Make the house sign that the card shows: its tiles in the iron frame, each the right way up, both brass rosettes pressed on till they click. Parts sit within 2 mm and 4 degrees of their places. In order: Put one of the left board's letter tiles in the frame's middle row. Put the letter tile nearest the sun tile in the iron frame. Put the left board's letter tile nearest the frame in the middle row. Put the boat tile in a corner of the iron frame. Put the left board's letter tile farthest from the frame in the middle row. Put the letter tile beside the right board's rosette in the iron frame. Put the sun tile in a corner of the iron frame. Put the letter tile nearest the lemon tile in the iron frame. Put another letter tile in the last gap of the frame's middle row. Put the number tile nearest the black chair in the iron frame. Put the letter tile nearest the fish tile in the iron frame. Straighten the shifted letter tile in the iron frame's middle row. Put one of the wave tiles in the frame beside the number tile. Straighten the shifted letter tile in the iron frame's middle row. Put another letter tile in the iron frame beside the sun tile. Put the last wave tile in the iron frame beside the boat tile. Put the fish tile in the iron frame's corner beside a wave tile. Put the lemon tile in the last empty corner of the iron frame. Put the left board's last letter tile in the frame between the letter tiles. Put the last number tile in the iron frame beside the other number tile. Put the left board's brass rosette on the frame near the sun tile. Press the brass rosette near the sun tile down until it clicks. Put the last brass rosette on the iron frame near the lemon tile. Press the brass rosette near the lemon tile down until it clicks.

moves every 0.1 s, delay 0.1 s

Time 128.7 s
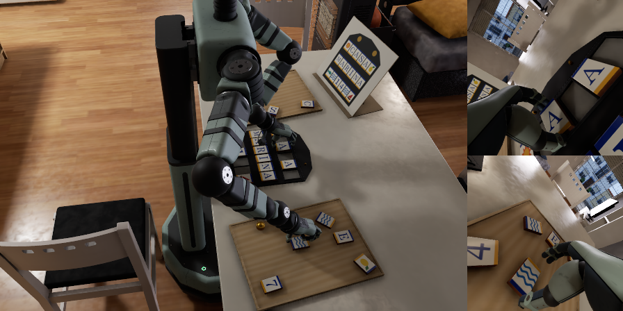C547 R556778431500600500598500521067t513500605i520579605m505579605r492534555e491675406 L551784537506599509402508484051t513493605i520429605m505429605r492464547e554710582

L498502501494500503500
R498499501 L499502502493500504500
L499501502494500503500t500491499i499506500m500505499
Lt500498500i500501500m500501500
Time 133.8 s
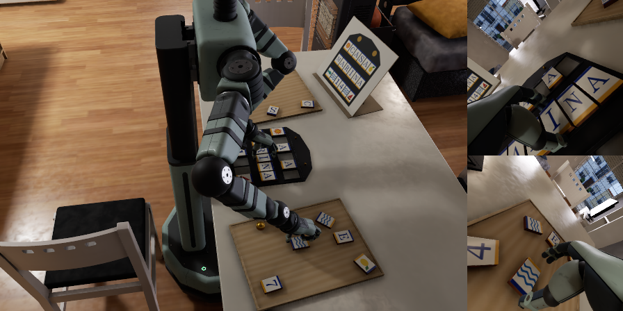C547 R556778431500600500598500521067t513500605i520579605m505579605r492534555e491675406 L532784522502599490402500481051t513494605i520430606m506430605r492466552e549715575

L498492499510502498500r500500498
L497493498512502497500e493506494
L498495498511501498500r500500498e492508498
L499497499508500499500e493507501
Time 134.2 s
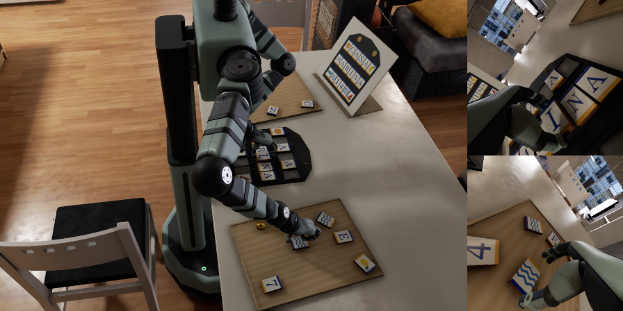C547 R556778431500600500598500521067t513500605i520579605m505579605r492534555e491675406 L532781522504600504402505483051t513494605i520431605m506430605r492466550e548715572

L499499500504500499500
Lr500499499
hold
hold
L500500503r500499499
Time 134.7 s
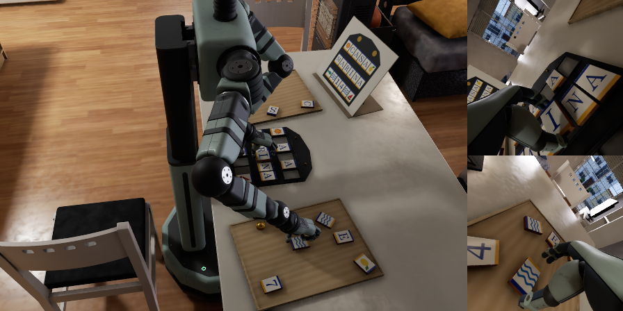C547 R556778431500600500598500521067t513500605i520579605m505579605r492534555e491675406 L532780522505599510402507484051t513494605i520431605m506430605r492465548e546717572

L501500505
L501502504501499499500
L500503501
L499505500
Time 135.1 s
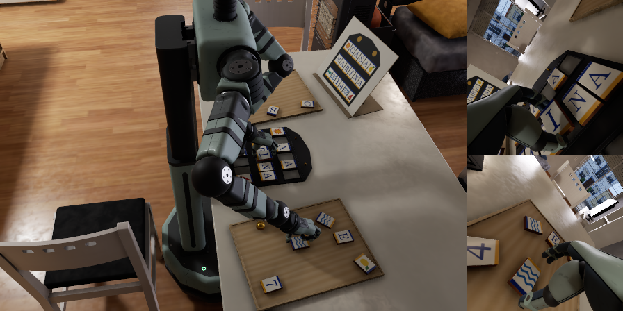C547 R556778431500600500598500521067t513500605i520579605m505579605r492534555e491675406 L532781523506599511402508483051t513494605i520431605m506430605r492464547e546717573

L499505501
L499505501
L499504501
L499502499
